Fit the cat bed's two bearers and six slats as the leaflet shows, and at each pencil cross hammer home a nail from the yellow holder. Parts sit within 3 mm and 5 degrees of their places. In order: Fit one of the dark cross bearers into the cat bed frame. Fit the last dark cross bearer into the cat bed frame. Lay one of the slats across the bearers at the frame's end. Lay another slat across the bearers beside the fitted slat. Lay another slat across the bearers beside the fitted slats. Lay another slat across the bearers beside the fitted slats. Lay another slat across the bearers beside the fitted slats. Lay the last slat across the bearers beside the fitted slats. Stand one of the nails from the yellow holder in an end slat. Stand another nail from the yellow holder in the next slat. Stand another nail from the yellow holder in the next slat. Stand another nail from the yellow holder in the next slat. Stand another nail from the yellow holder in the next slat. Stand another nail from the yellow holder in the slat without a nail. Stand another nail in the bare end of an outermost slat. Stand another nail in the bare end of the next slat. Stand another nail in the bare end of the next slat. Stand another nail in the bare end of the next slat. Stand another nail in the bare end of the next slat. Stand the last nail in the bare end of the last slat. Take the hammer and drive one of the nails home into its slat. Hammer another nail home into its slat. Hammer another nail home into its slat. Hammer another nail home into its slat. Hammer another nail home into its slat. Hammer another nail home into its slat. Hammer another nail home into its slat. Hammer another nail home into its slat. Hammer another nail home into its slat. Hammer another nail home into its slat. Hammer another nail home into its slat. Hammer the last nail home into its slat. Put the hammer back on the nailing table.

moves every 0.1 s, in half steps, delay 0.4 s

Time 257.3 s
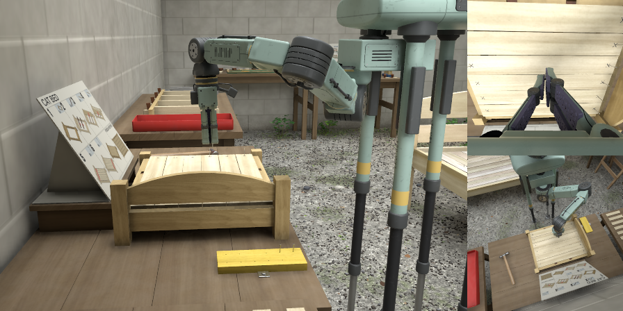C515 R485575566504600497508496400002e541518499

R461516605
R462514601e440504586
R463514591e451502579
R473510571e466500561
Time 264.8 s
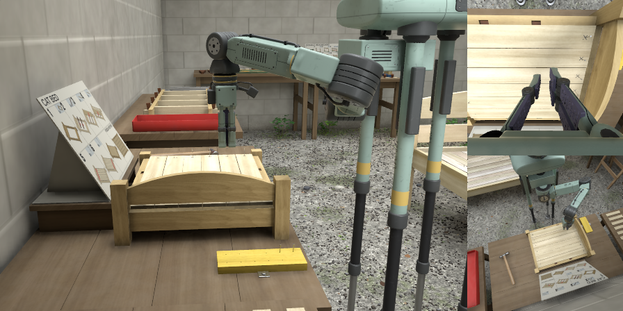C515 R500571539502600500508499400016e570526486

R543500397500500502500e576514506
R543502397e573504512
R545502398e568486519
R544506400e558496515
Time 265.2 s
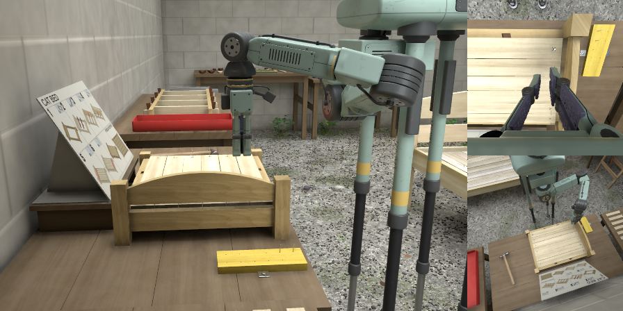C515 R509571518502600500508500400016e591526485

R539526407e545520507
R535554421e538538502
R523582447e529548498
R516600466e521556495
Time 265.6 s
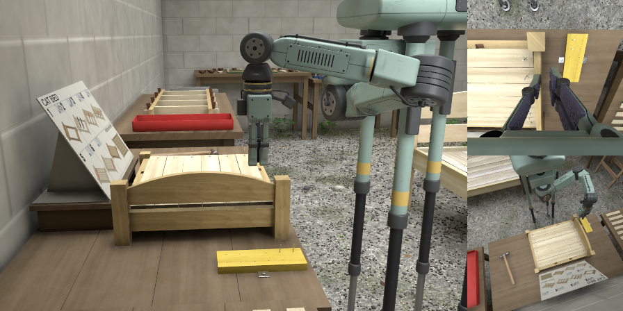C515 R518571497501600501507501400016e606526487

R507602481e515552496
R506594485498500502500e512548498
R506572489e508538499
R503546492e506520501
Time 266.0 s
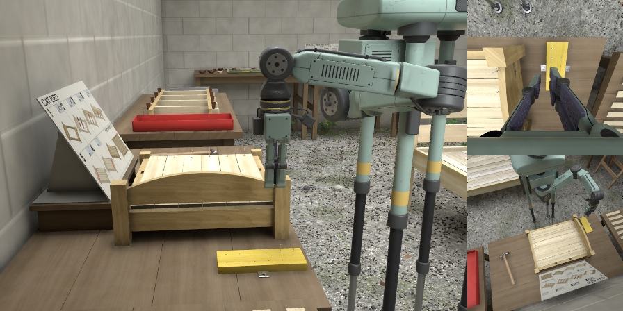C515 R525581480501600501508501400016e614533488

R501524496e502508500
Re500502500
R500500500
hold
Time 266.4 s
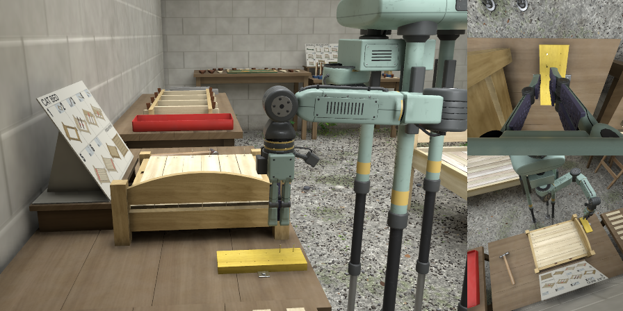C515 R527599477500600500508500400016e616543488

hold
hold
R500510502
R500522502
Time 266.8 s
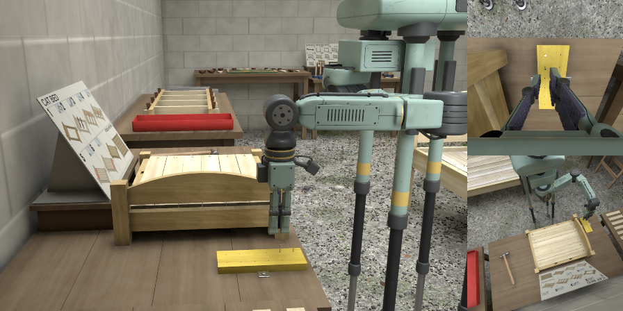C515 R527603476500600500508500400016e617544488

R500536502
R500542500
R500540500
R500532500
R500524500
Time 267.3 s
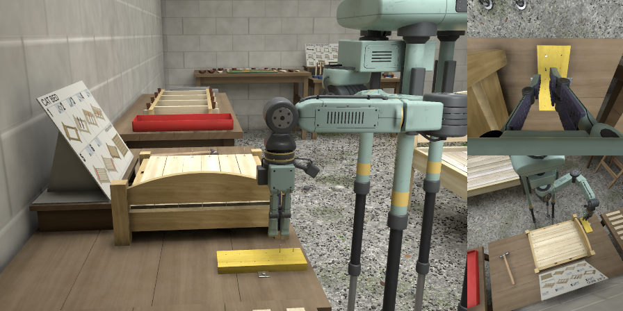C515 R527605477500600500508500400016e617545488

R500520500
R500512500
hold
hold
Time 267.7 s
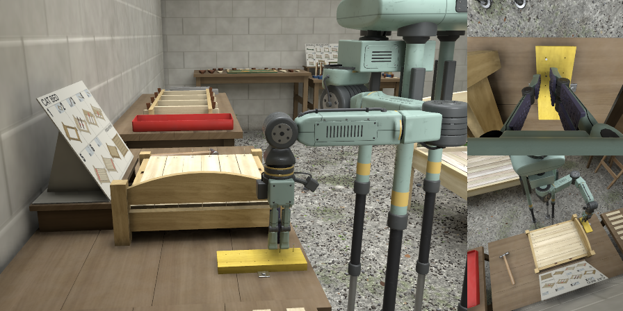C515 R527613477500600500508500400016e617550487

R500500500500500500484
hold
hold
hold
hold
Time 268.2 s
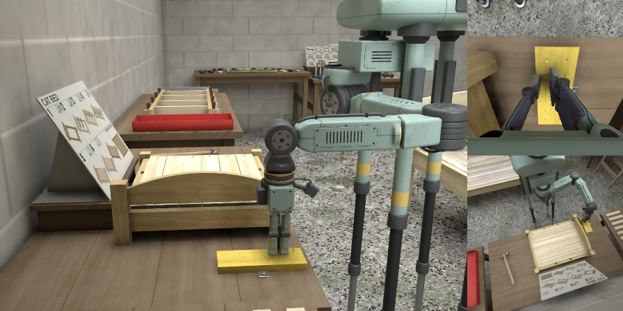C515 R527615477500600500508500400016e617551487

hold
hold
hold
hold
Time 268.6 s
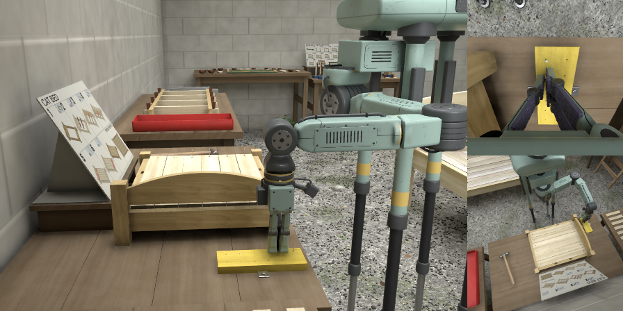C515 R527615477500600500508500400002e617551487

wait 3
R500488500e500488498
R500472500
R500456502
R497446504
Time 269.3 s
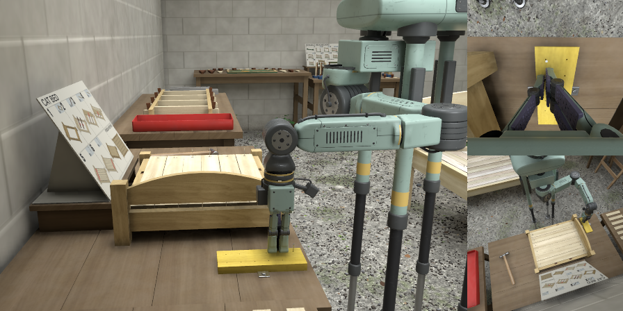C515 R527615477500600500508500400002e617551487

R497424508e496458501
R494408511e492450501
R492394513e488444502
R490390513e486446502
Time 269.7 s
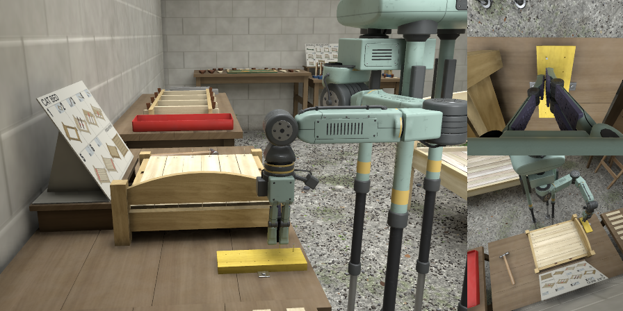C515 R527609477500600500508500400002e617548487

R489392518e483446503
R486396526e477444504
R474416549e467446503
R462440571500500498500
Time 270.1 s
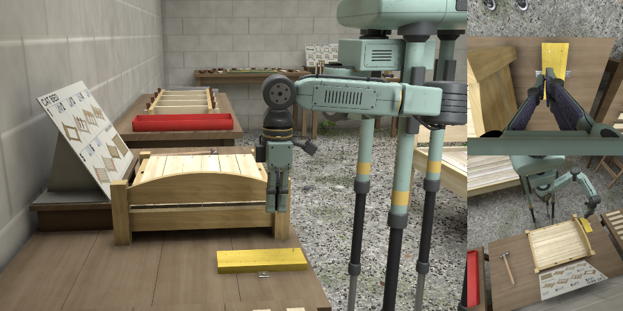C515 R526590479500600499508499400002e616539488

R451468589499500496500
R448490595e436470494
R448500597498500498500e432470497
R448502595e429474499
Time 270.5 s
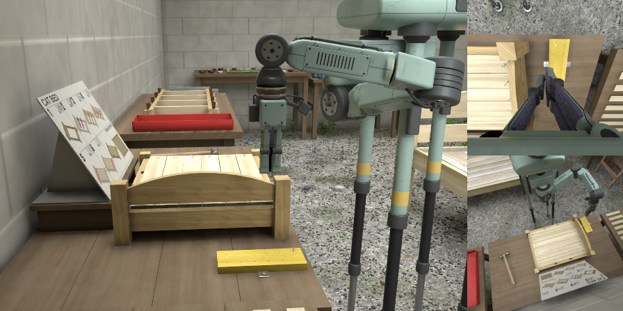C515 R521570487500600499508499400002e611528489

R448504599498500498500e419474501
R446504597e416474505
R446508599e411476510
R448508595500500500500e408500506
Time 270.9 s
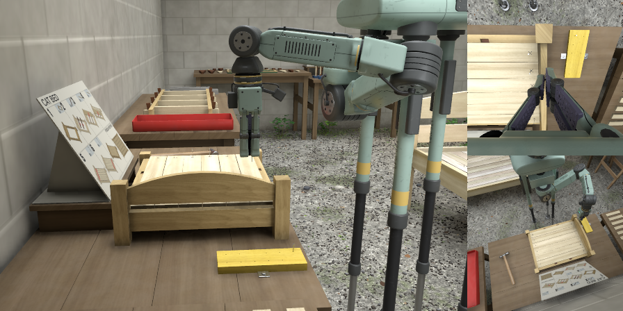C515 R511568506503600498508497400002e598520488

R448510595e400518504
R448512595
R446516599
R446514597e398510528
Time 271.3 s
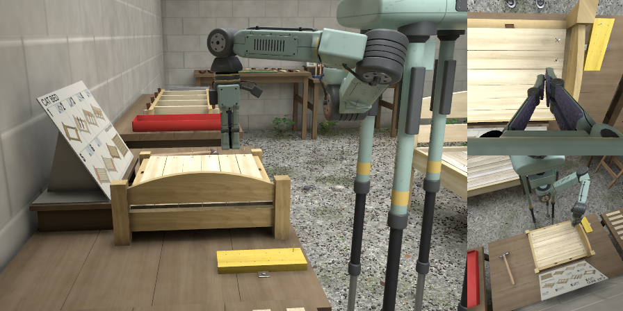C515 R500569526504600497508496400002e581515489

R446514597e396524532
R448516595
R448516597
R448514599
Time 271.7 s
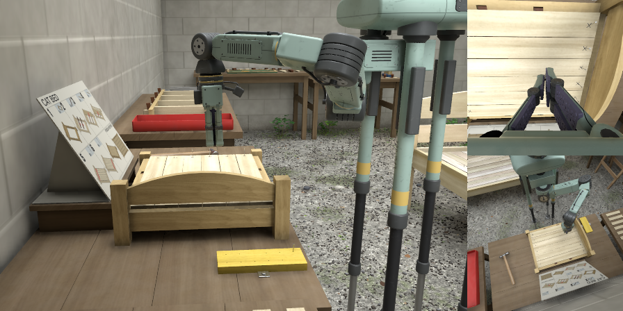C515 R489571546504600496508496400002e560516491

R448514597e419498562
R448516595e425498567
R448514595e426502573
R448514595e429506578
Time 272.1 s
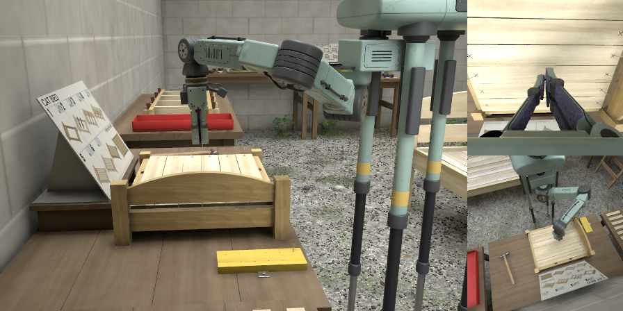C515 R478575566504600496508496400002e538519500

R446514597e434510581
R446516597e438512585
R449516593e446514585
R455512582e457512578
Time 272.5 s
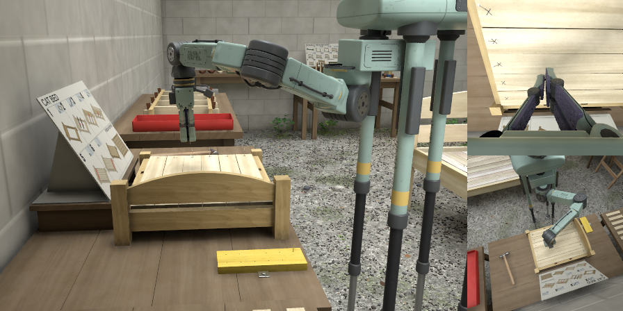C515 R467577586505600496508496400002e521519514

R464510561
R476506539
R489504518
R497500508
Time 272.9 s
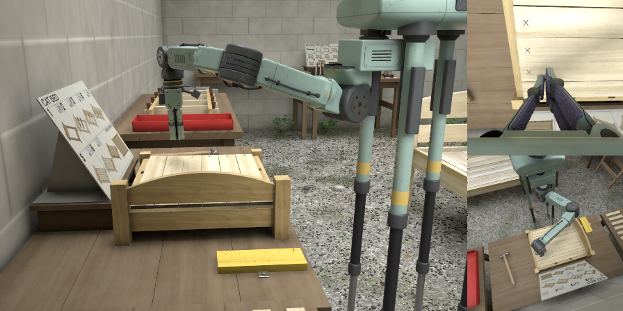C515 R456581606505600496508496400002e508522532

hold
hold
R500516498
R502534500
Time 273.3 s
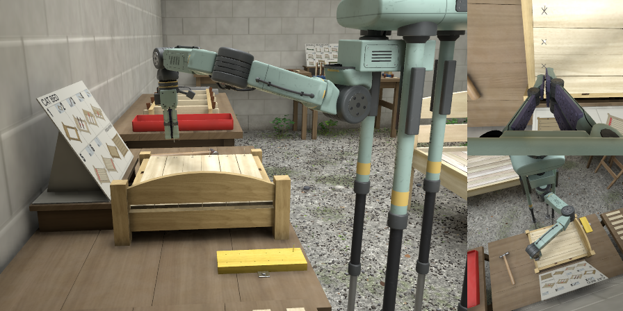C515 R452582613504600497508496400002e503524542

R502546500
R502548500e497518493
R502544500e496514497
R502534500
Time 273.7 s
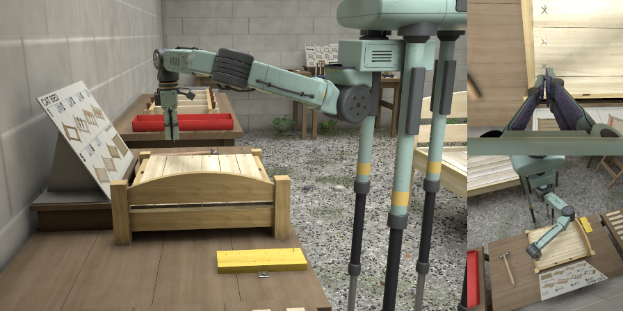C515 R452584613504600497508496400002e503524542

R500524500
R500518500
R500514498
R501516496
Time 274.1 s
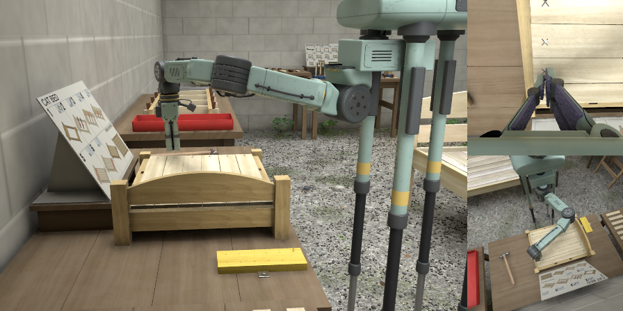C515 R452593613504600497508496400002e502528541

R501518494
R501520494
hold
hold
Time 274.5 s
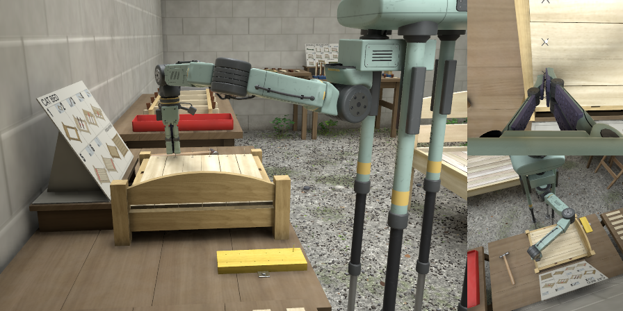C515 R453595613503600497508497400002e501530541

R499522494
R499524492
R500528490
R500530490
hold
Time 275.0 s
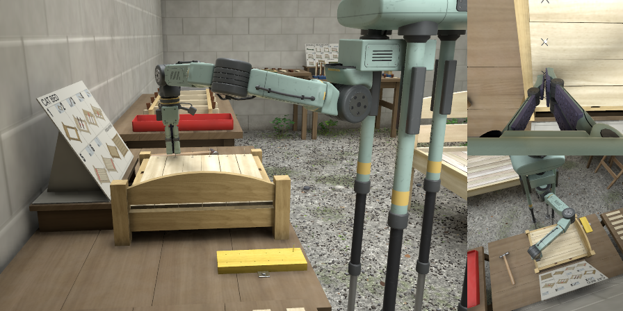C515 R453595613503600498508497400002e501530540

hold
R500532490
R500534490
R500534490
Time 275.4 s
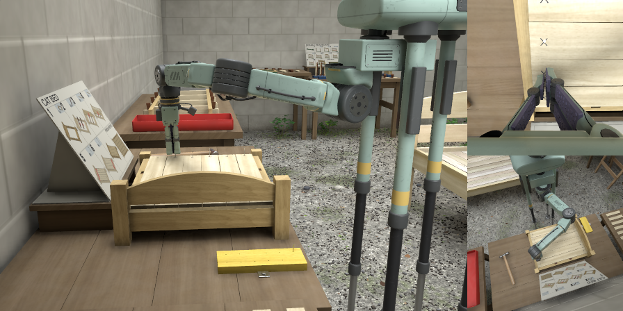C515 R453595613503600498508498400002e502530540

R500534490
R500536490
R500538490
hold
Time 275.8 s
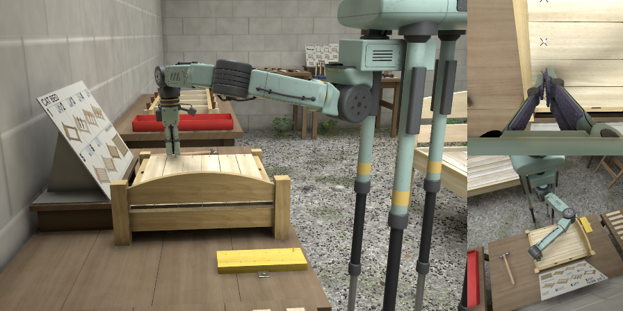C515 R453596613503600499508498400002e502531539

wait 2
R500532490
R499526492498500500500
R499520494
R501514496
R501510496498500500500
R501504496500500500510
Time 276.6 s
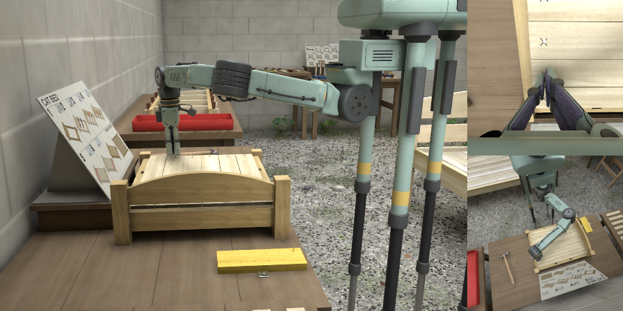C515 R453596613503600499507498400002e502531539

hold
R498504498
hold
R500500502e499494504
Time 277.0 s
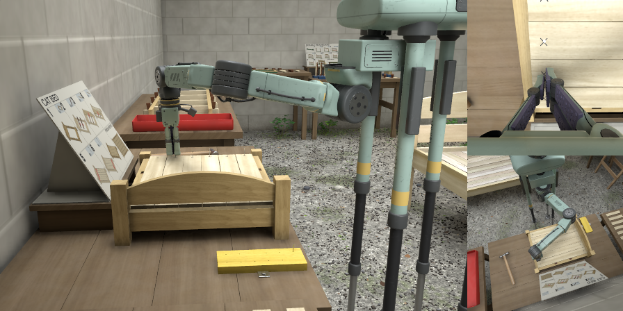C515 R453596613503600499507499400002e502531539

R500484500e504484501
R503468496
R506458487
R514456474
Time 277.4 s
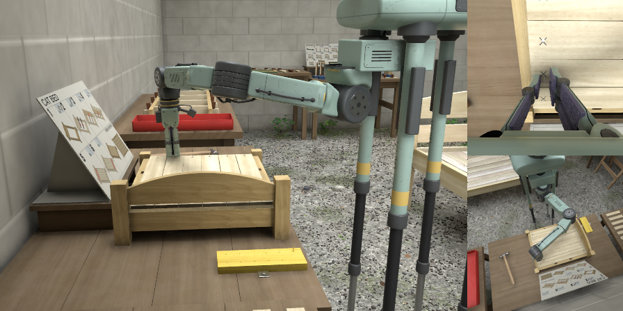C515 R452597612503600499507499400016e502531538

R528456450
R544456426e546468430
R553456411e557466420
R555456410e564472419
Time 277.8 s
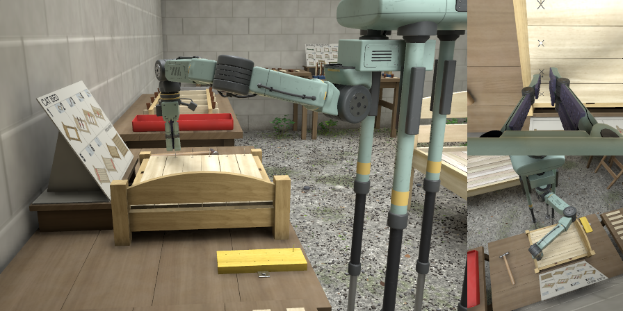C515 R453590611503600499508499400016e503528538

R555460410e567480422
R555464408e575482423
R558470404e581488424
R558474402e587492427
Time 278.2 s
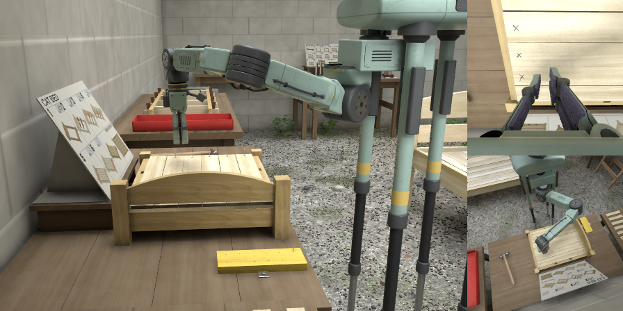C515 R462581596503600499508499400016e512522525

R558480404e588500433
R558486400e594506434
R558492400500500500500e597512440
R559496398e602516443
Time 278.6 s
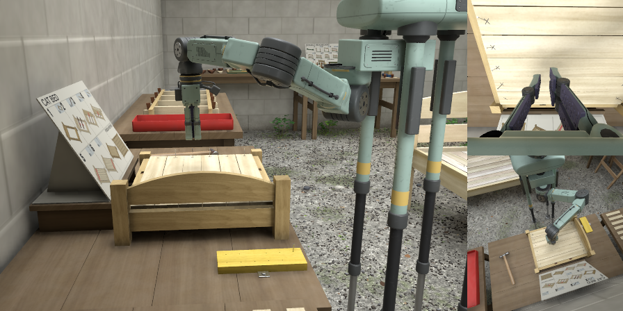C515 R474573577502600499508499400016e527518509

R558500400e601522451
R558500402e602522459
R560502400e605524466
R558500402500500500500e603526474
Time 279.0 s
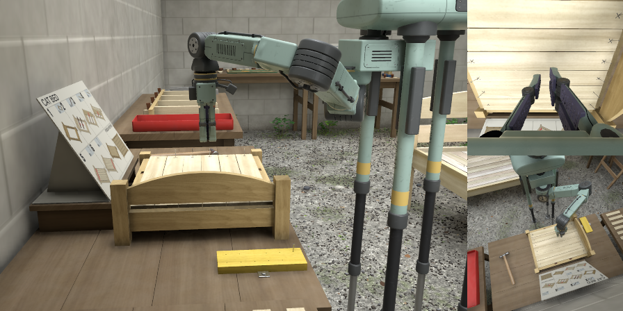C515 R486571556502600499508499400016e547519495

R558500402e604524482
R558500402e610496497
R558500402e607492505
R558500400e598506506
